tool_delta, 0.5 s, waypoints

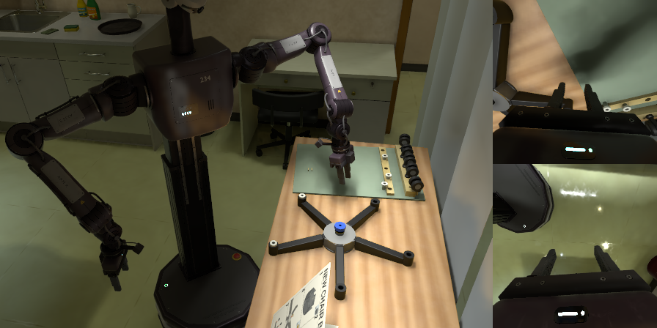R -455 1125 975, 0 100 0, -6 0 -100, 75. L 339 1041 1365, 18 97 -14, 60 0 80, 38. Base. Camera 1127, -2 58 82, 100 4 0

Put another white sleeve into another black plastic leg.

R500500500500500500500 L475700506490500460500 B500500500
